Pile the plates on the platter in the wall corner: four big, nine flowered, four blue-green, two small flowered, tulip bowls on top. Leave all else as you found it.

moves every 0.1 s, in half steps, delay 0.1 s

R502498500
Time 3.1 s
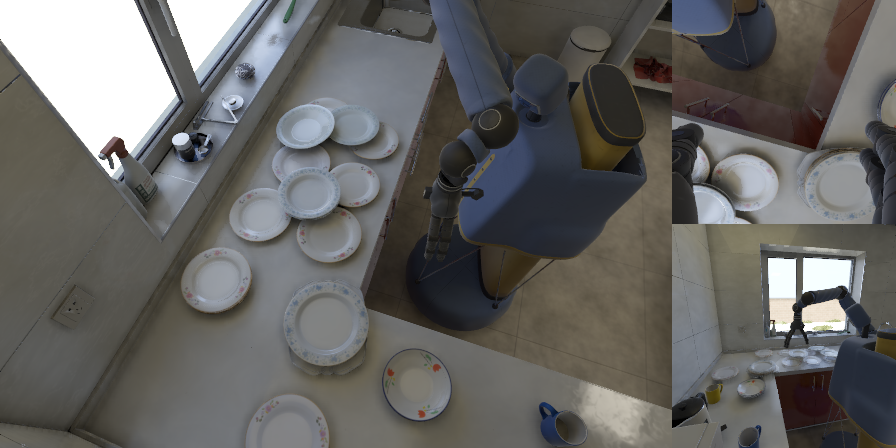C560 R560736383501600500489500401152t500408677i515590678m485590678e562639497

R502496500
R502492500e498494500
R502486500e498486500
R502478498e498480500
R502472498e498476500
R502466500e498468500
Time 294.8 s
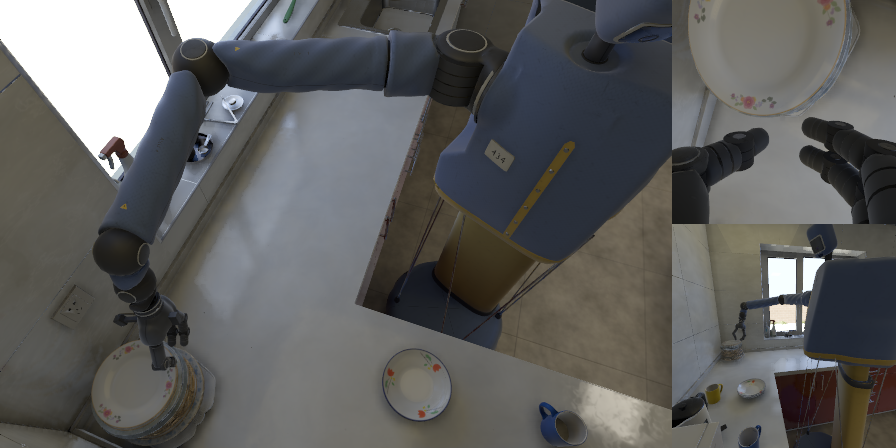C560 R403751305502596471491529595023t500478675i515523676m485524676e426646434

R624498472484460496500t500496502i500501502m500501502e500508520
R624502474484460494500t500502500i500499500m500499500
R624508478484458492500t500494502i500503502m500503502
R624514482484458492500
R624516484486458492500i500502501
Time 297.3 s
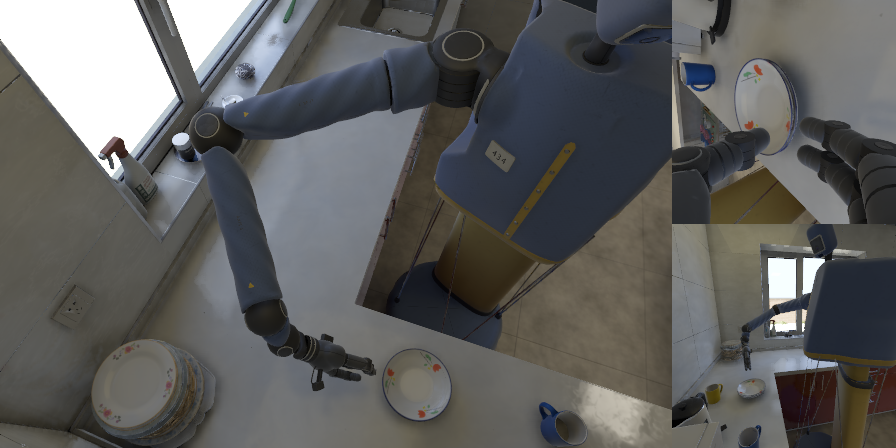C560 R511784301571569487432572513028t500475676i515524678m485525678e430673411

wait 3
R520516500
R536536500
R552558500
R556568498
R546564500
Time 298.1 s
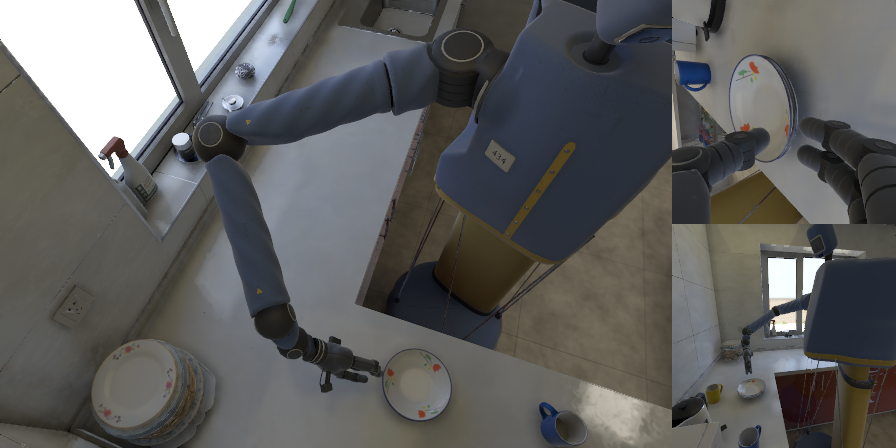C560 R520793301571569487432572513028t500475676i515524678m485525678e432682406

R526546500
R512522500
hold
hold
hold
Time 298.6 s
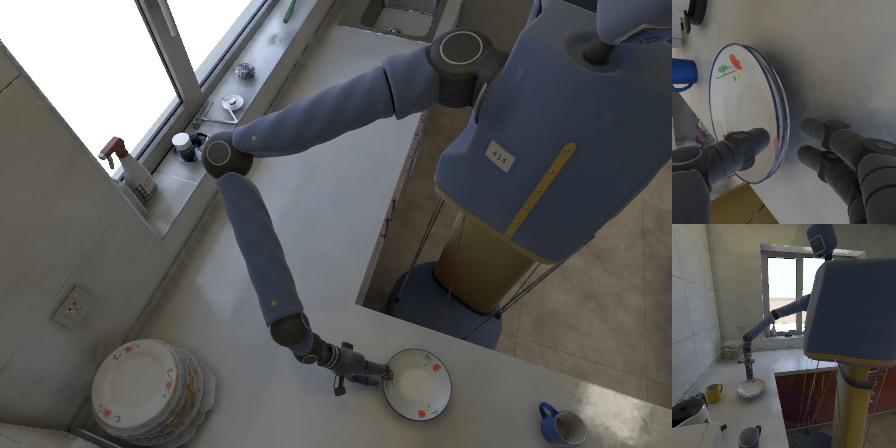C560 R524802301571569487432572513028t500475676i515524678m485525678e433686405

R516508496t500504500i500495500m500496500
R530518492m500495500
R536522492t500504500i500495500m500495500
R528518494t500504500i500494500m500495500
R518510498t500504500i500495500m500495500
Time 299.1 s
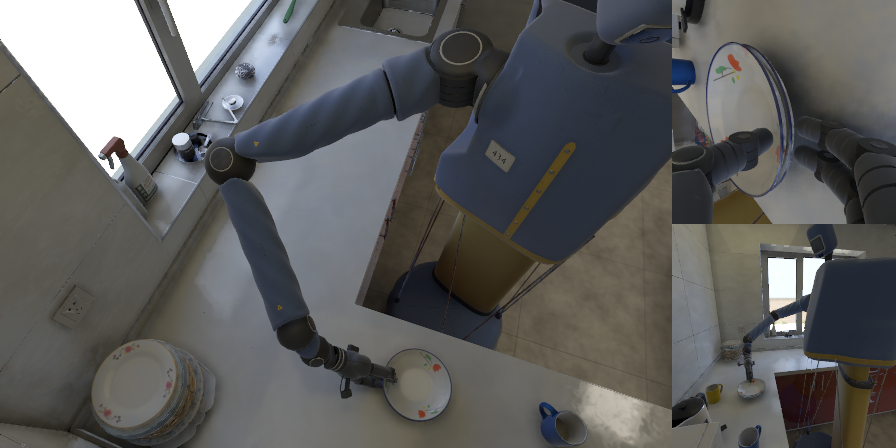C560 R529805299571569487432572513020t500478676i515520678m485521678e435690402

R506502500t500504500i500494500m500495500
Rt500504501i500500499m500500499
R502498500t500501500m500501499
Rt500506498i500494498m500494498
Rt500514493i500485495m500486495
Rt500523488i500479492m500479492
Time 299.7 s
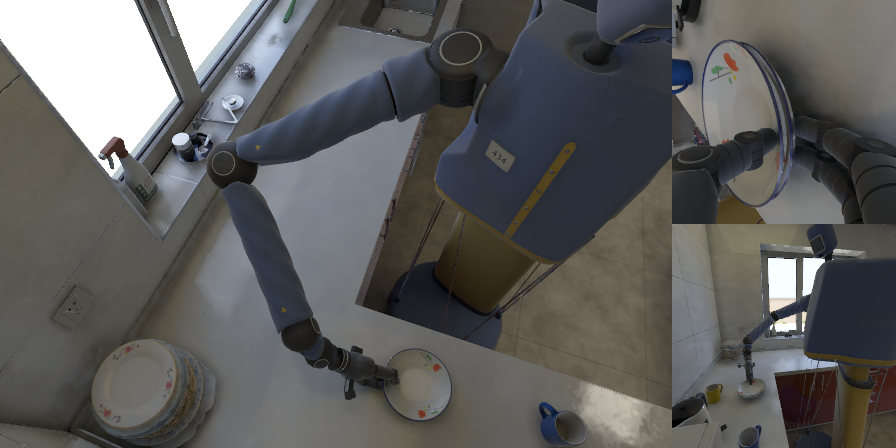C560 R531807299571569487432572513012t500483677i515517678m485518678e436691401

R502498500t500525486i500478490m500479491
Rt500524488i500479491
Rt500523488m500480492
hold
hold
hold
Rm500480491
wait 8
R502496500
R500494500
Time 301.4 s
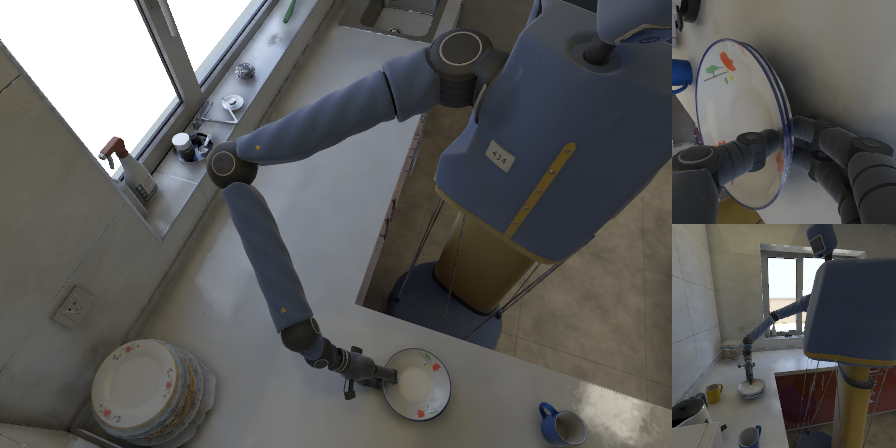C560 R531807299571569487432572513006t500486675i515514678m485515678e436691401

R498488502498500492500t500522489
R498480502496500482500
R496474502496500474500
R494466502494500472500
R488456502494502472500t500523488m500481492
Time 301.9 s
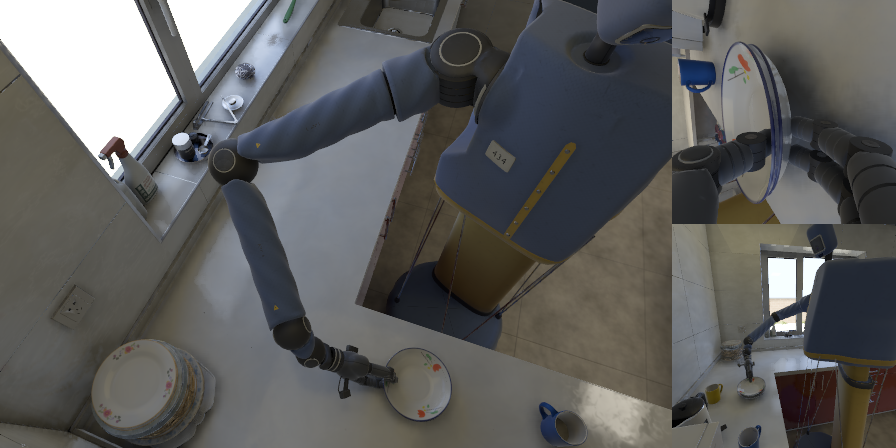C560 R530802299581556485445583510006t500485675i515513677m485513677e435694407

R484442502496502474500i500481491m500482492
R474426504496504480500t500525487
R462414502496508484500i500481492
R442412496496518490500
R428420492498530492500
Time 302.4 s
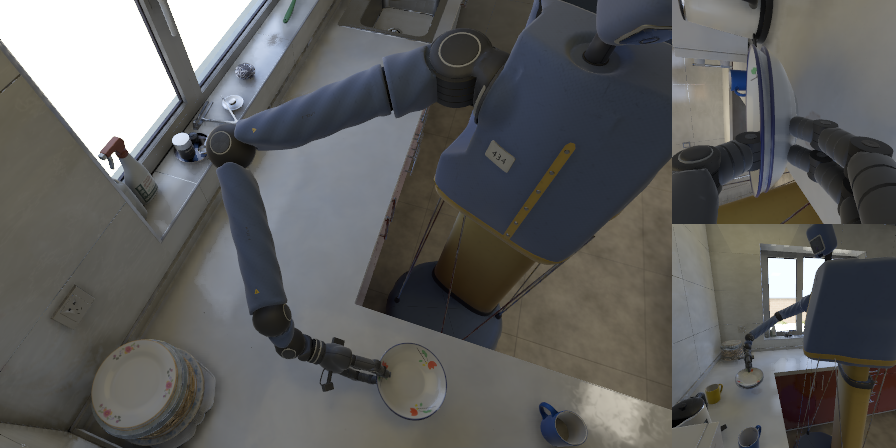C560 R522785300587544479457590510007t500484676i515513677m485513677e433692417

R418426490498538494500e490488604
R414430490498540496500
R410434488498540496500m500482493
R410438490498540496500
R406442492498542496500
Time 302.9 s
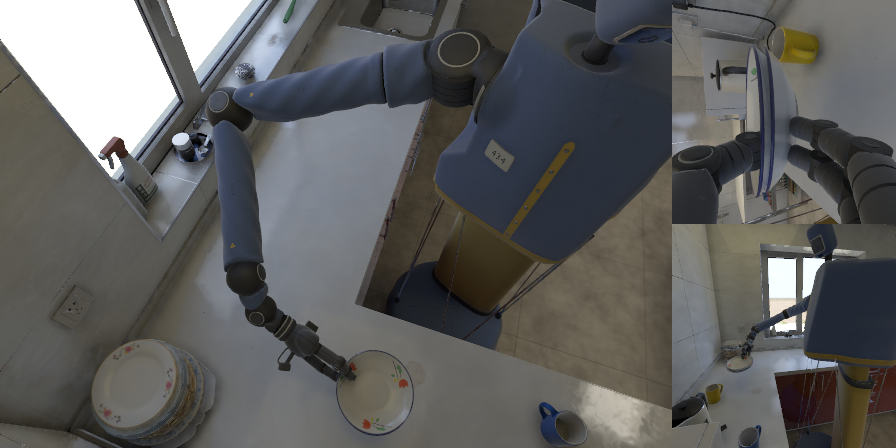C560 R495766296573543447465590525007t500484676i515513677m485513677e430686447

R404444496496544496500t500526486i500481492
R402448500496544496500
R402452502496544498500
R400456502496542498500
R400458504496542498500e512486562
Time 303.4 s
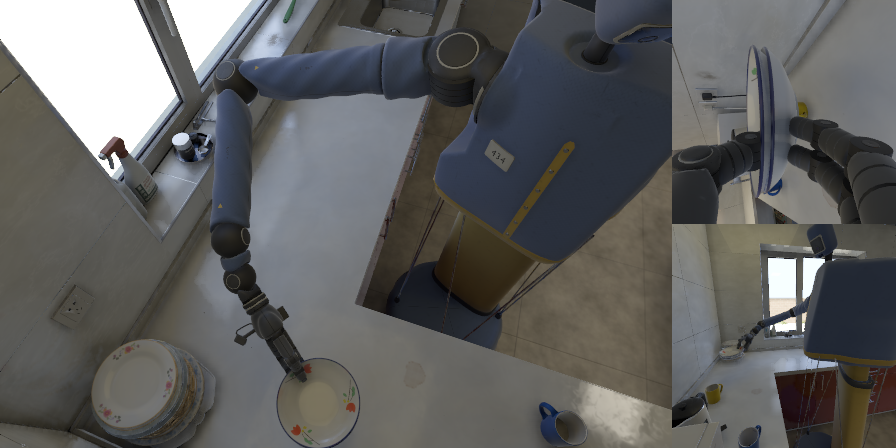C560 R467753295547543423478590537007t500484676i515513677m485513677e433682468

R400462508496544498500e512486556
R398464510496544498500
R398468516496544498500m500483493
R400470516496544500500
R398474520496542500500i500482492
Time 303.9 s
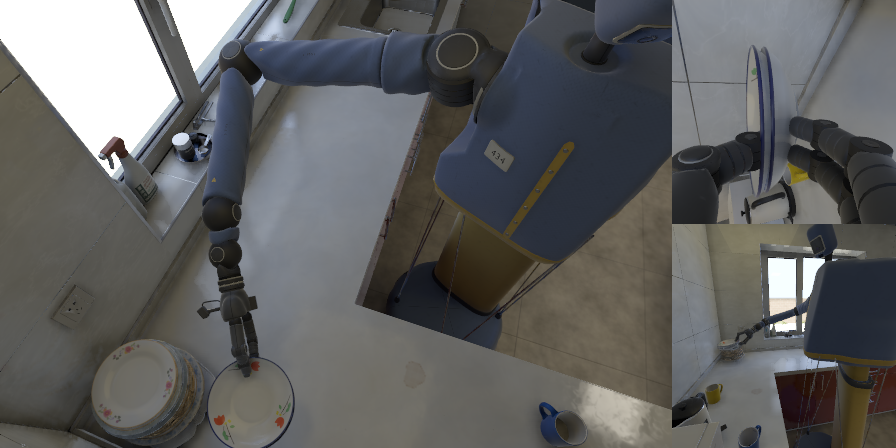C560 R440746297516543411493590542007t500484676i515513677m485514677e435679479

R398478520496542500500
R398482524496544500500e508494524
R400486526496542502500
R400490530496542502500
R400496532496542502500
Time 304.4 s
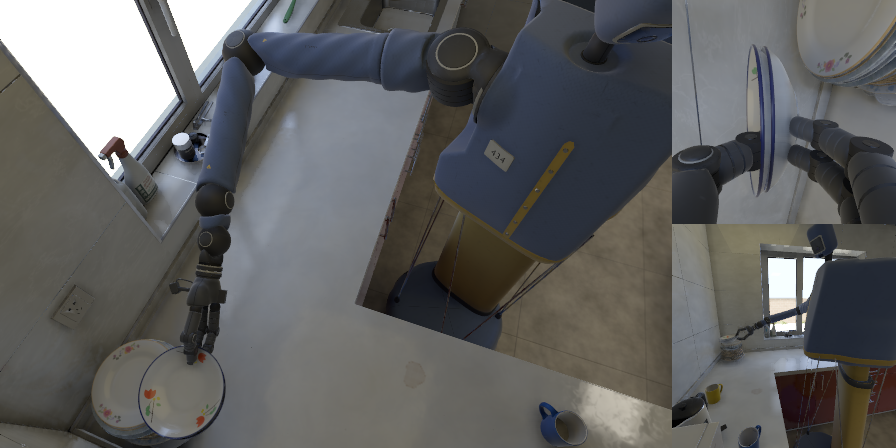C560 R410742304481543412509590542007t500484676i515513677m485514677e437677486

R402500534496542502500
R406500532496540502500
R428500526496532502500
R454500516498522502500e498504494
R480496508e498500494
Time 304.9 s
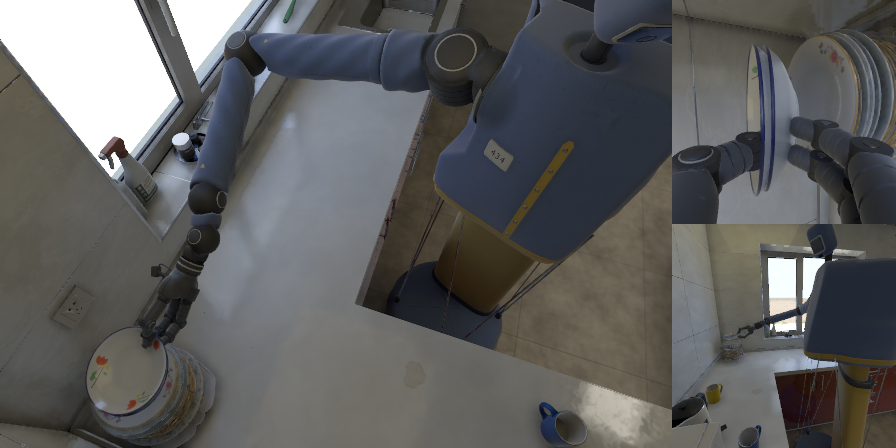C560 R385744312454543422522590537007t500484676i515513677m485514677e438678487

hold
hold
R504494500
hold
Rt500526485
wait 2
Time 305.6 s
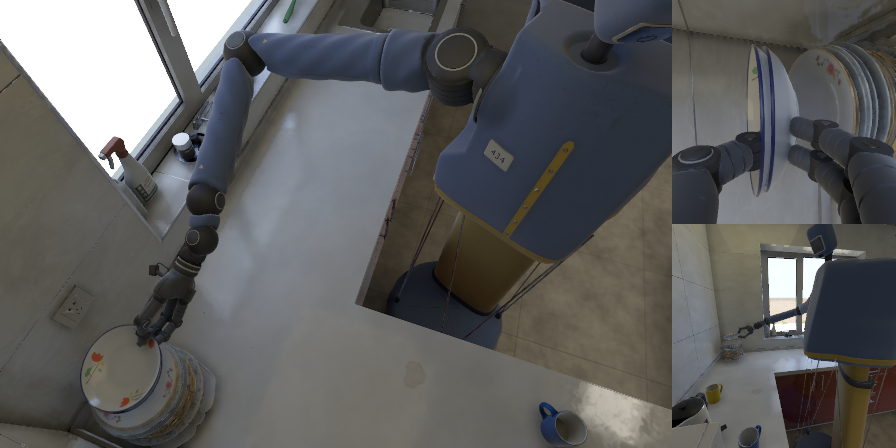C560 R383744313452543424523590536007t500484676i515513677m485514677e438677486

Ri500482493
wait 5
R496510484
R488526470
R486542468
R488546476498502500500
